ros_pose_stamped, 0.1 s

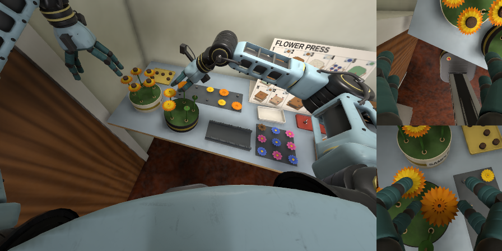R 547 -45 188, 39 51 -77, 79 -61 0, 66, tips 19 -41 131, 19 41 131, -19 34 132, -19 -34 132. L 531 233 280, 0 0 -100, 0 -100 0, 112, tips 19 66 131, 19 -66 131, -19 -66 131, -19 66 131. Base. Camera 121 -9 550, 50 -7 -86, -14 -99 0
right_pose: {position: {x: 0.5473, y: -0.0445, z: 0.1876}, orientation: {x: -0.843, y: -0.416, z: -0.305, w: 0.152}}
right_gripper: {position: 0.0658}
right_thumb: {thumb_x: 0.0186, thumb_y: -0.0412, thumb_z: 0.1310}
right_index: {index_x: 0.0186, index_y: 0.0409, index_z: 0.1310}
right_middle: {middle_x: -0.0186, middle_y: 0.0341, middle_z: 0.1318}
right_ring: {ring_x: -0.0186, ring_y: -0.0337, ring_z: 0.1317}
left_pose: {position: {x: 0.5306, y: 0.2329, z: 0.2797}, orientation: {x: 1.000, y: 0.000, z: -0.001, w: 0.000}}
left_gripper: {position: 0.1117}
left_thumb: {thumb_x: 0.0186, thumb_y: 0.0661, thumb_z: 0.1310}
left_index: {index_x: 0.0186, index_y: -0.0661, index_z: 0.1310}
left_middle: {middle_x: -0.0186, middle_y: -0.0661, middle_z: 0.1310}
left_ring: {ring_x: -0.0186, ring_y: 0.0661, ring_z: 0.1310}
base: {forward: 0.0000, left: 0.0000, turn_left: 0.000}

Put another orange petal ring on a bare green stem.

right_pose: {position: {x: 0.5474, y: -0.0442, z: 0.1780}, orientation: {x: -0.843, y: -0.416, z: -0.304, w: 0.152}}
right_gripper: {position: 0.0660}
right_thumb: {thumb_x: 0.0186, thumb_y: -0.0413, thumb_z: 0.1310}
right_index: {index_x: 0.0186, index_y: 0.0411, index_z: 0.1310}
right_middle: {middle_x: -0.0186, middle_y: 0.0247, middle_z: 0.1306}
right_ring: {ring_x: -0.0186, ring_y: -0.0246, ring_z: 0.1305}
left_pose: {position: {x: 0.5303, y: 0.2326, z: 0.2799}, orientation: {x: 1.000, y: 0.000, z: -0.001, w: 0.000}}
